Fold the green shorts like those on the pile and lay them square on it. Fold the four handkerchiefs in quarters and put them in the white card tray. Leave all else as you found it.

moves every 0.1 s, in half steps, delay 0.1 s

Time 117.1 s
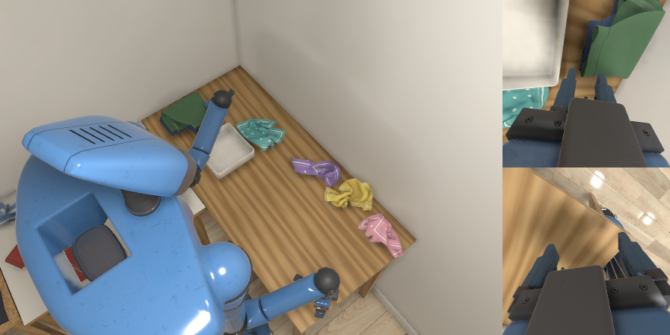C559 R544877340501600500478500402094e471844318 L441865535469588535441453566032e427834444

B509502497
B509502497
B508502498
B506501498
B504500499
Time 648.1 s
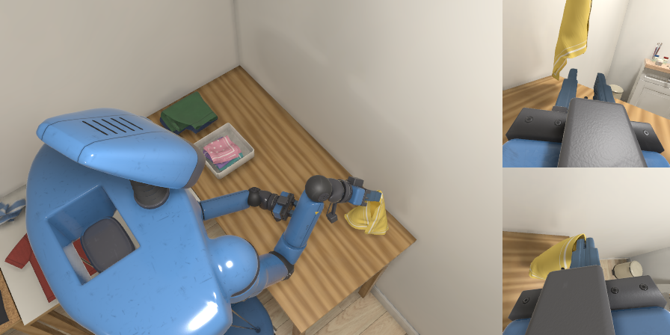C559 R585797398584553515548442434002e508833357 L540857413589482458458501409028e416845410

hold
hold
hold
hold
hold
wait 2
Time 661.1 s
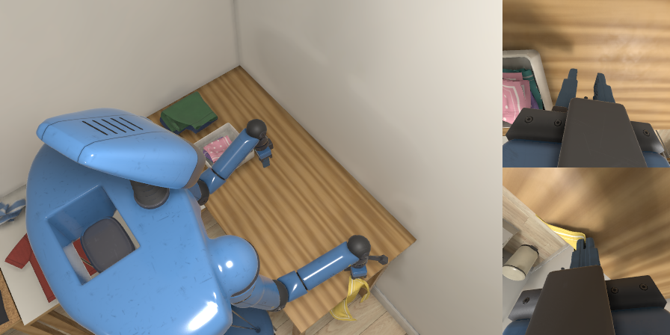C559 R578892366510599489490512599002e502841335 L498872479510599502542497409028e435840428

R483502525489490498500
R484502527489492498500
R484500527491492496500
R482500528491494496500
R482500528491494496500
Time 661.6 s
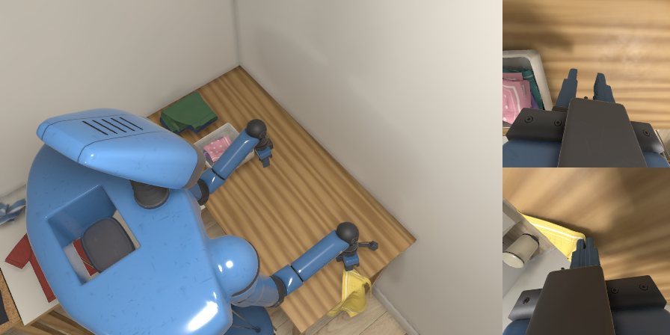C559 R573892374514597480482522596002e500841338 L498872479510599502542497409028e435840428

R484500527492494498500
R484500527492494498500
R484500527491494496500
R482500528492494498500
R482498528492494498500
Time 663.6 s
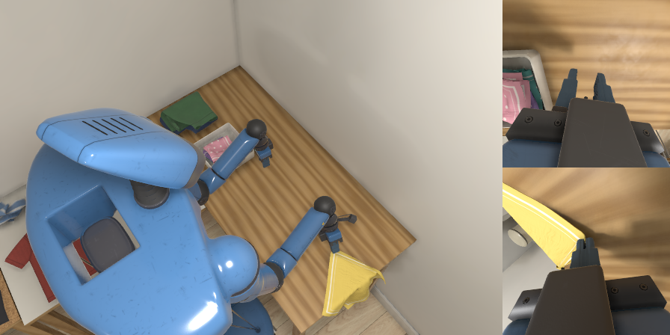C559 R563892390523591465473541587002e499839349 L498872479510599502542497409028e435840428

hold
hold
hold
hold
hold
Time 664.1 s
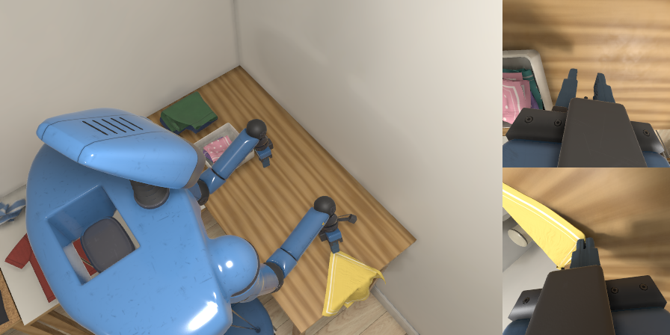C559 R563892390523591465473541587002e499839349 L498872479510599502542497409028e435840428

hold
hold
hold
hold
hold
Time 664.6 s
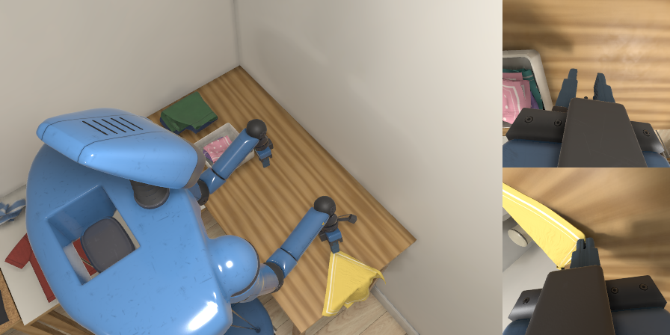C559 R563892390523591465473541587002e499839349 L498872479510599502542497409028e435840428

R494500506
R490500514497498499500
R483500522496496498500
R479500527494498499500
R479498530496498500500
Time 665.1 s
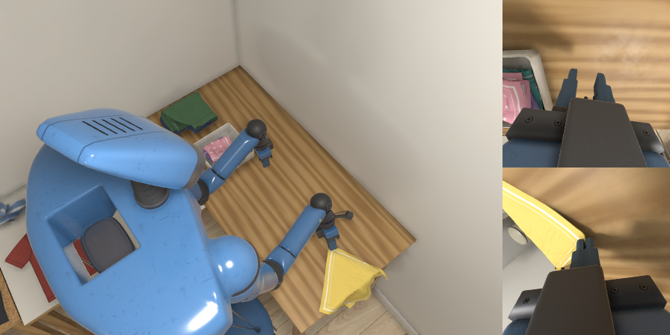C559 R560892394524590463472543586002e499838351 L498872479510599502542497409028e435840428

R479498530496496500500
R479500530494496499500
R479500530496496498500
R479498530497496499500
R479500530496498500500
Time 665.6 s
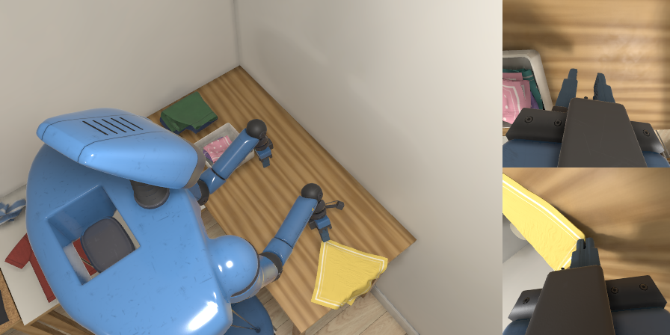C559 R555892402527588460469547583002e498836357 L498872479510599502542497409028e435840428

R479500530494498499500
R479500530494498499500
R476502529494500499500
R478502528494500499500
R478500528496500498500
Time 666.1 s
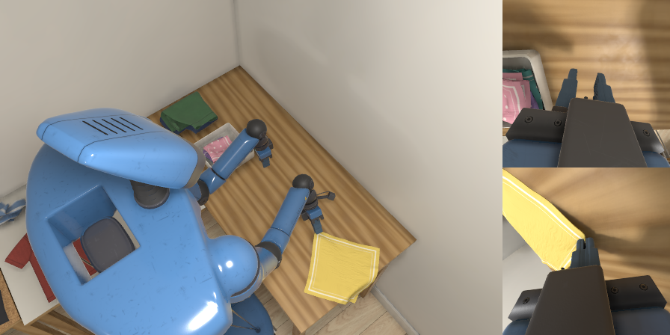C559 R548893411528585456469552580002e498833364 L498872479510599502542497409028e435840428

R478500528496500498500
R479502530494500499500
R479502530496502500500
R478500528496502500500
R478502528494500499500
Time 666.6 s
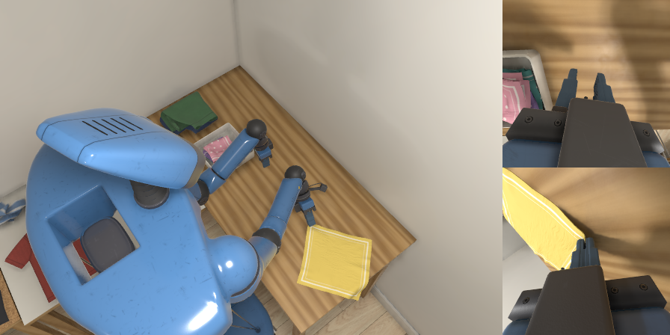C559 R542893419529583451470556577002e498827374 L498872479510599502542497409028e435840428

R482502523
R486500516497500499500
hold
hold
R500498500
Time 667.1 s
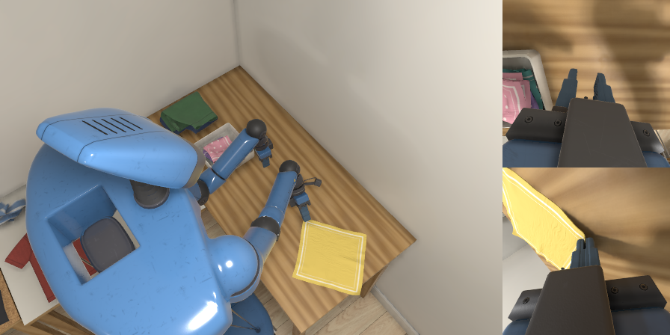C559 R539893424529581449471559576002e498821381 L498872479510599502542497409028e435840428

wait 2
R500500500
R500500500500500500520
R500498500
R500496500
R498494501
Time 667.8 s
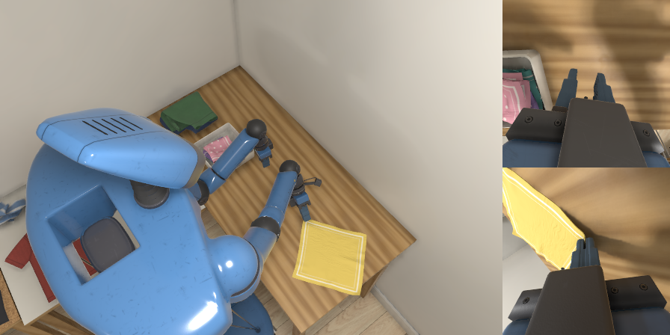C559 R539893424529581449471558576002e498821381 L498872479510599502542497409028e435840428

R494492506
R490492514
R487488520
R484484524
R484474520
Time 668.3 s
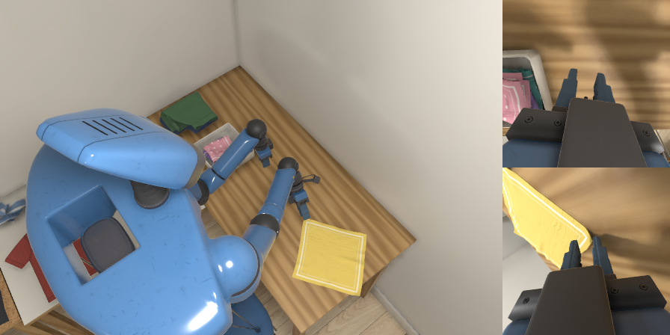C559 R537891427529581449471558576022e497819384 L498872479510599502542497409028e435840428

R488458515
R494462509
R497482502
R499496498
hold
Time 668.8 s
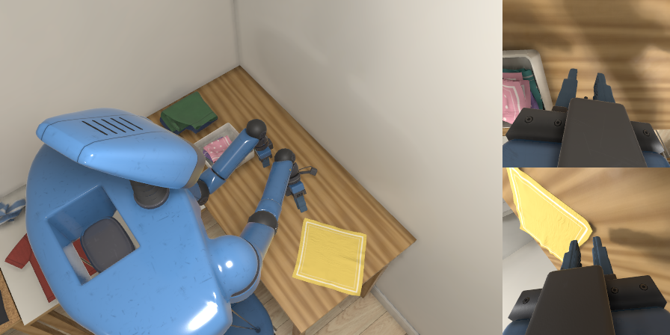C559 R534883430529581449471558576022e496818385 L498872479510599502542497409028e435840428

hold
R510498496504508500518 L504500495500500500511
R521494492506516498500 L508502490
R531492485511522498500 L510502486
R538490481513528499500 L513502483498500501500
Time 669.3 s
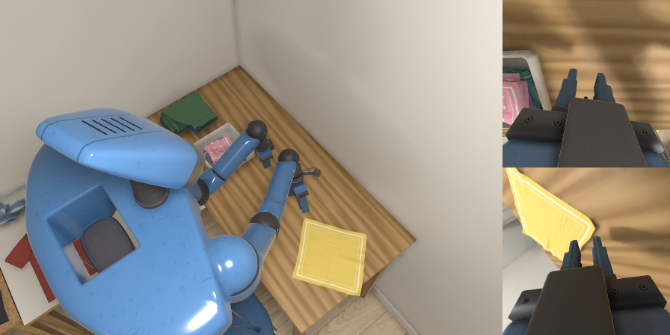C559 R537883429526582450477556580022e497819384 L499873478510599502542497409037e435840428

R541490479513532499500 L515504479498498501500
R540490481512532497500 L515504479498498501500
R540490481512532497500 L513504480
R541488483514532496500 L513502483498498501500
R541488483514532496500 L514504481
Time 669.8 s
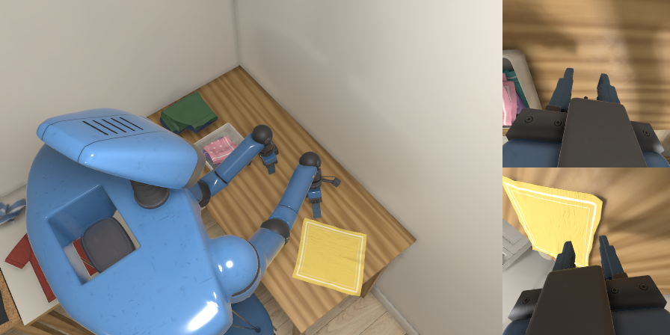C559 R549880424513588455505545589040e505820379 L503874473509600500543496410039e437840427

R541488483513532499500 L516504480498500501500
R543490482513530499500 L513504480498500501500
R543490482514530496500 L517504478498498501500
R540498481512530497500 L525508465498498501500
R542504480513530499500 L534510450498498501500
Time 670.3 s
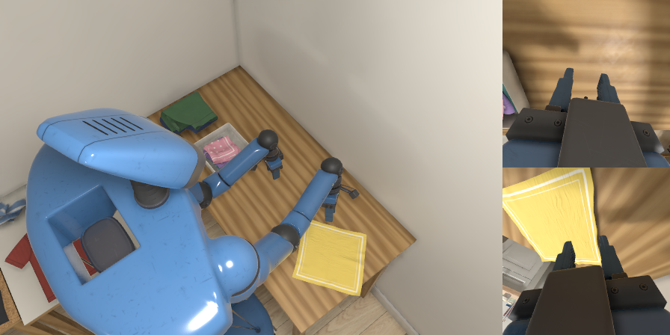C559 R561877419503594465533532589040e512821374 L507875467508600499545496411039e438840426

R545508481512528497500 L542512443499498503500
R545512481512526497500 L545514441
R545512481512528497500 L544514439497500502500
R545510481512528497500 L542514440496498500500
R543508482512526500500 L543514442497498499500
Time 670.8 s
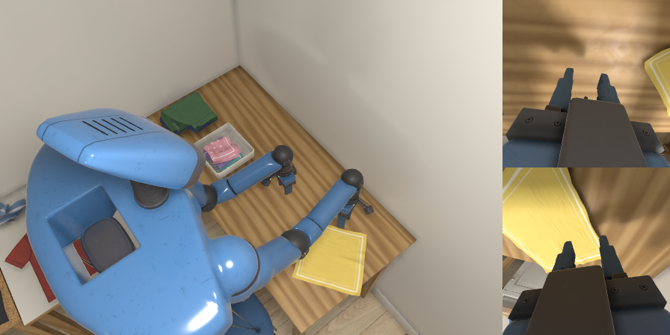C559 R573880413497597476557521579040e520821369 L519879450505600498546495411039e443839422

R542510480512528500500 L542512440498498501500
R543510482512528497500 L544512439498498501500
R545510481512526497500 L544514439497498502500
R545510481512528497500 L543514442
R543510482512528497500 L542512443498500501500
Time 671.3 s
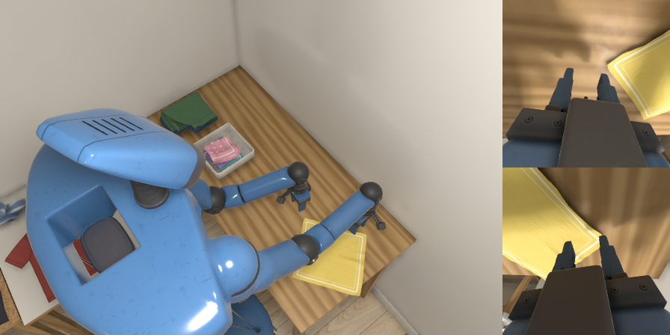C559 R585883408494599489577512563040e527819364 L532883433504600496548494412039e451836419

R534508486508520497500 L534510452
R524504489506514498500 L523506466
R513502494504508500500 L511504484
hold
L498500501498498501500
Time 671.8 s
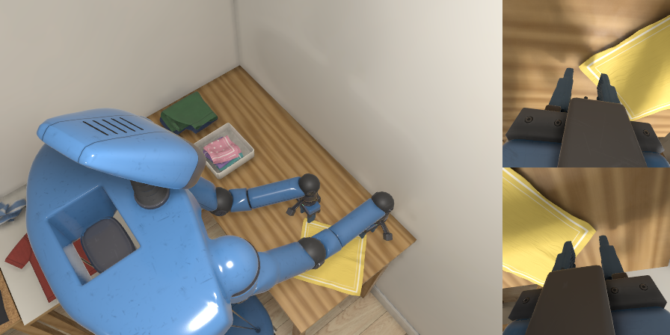C559 R593885405494600497586507551040e531817361 L539886424503600495548494412039e458834416

R498498501
hold
hold
hold
R500512500 L499510498
R501526502 L499524498
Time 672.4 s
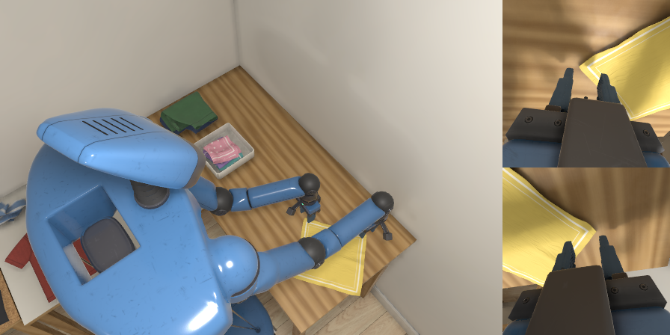C559 R592886405494600497586507551040e532817361 L538886424503600495548494413039e458833416

R501536502 L499534498
R501540502 L500540500
R500538500 L502538499
R500530500 L501530497
R500520500 L499518498
